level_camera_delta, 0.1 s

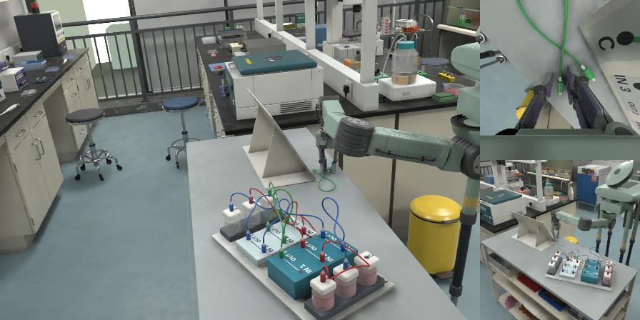R 273 732 1500, -1 100 0, -90 -1 43, 24. Base. Camera 750, -3 41 91, 100 8 0

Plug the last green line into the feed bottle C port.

R500500500500499500485 B500500500
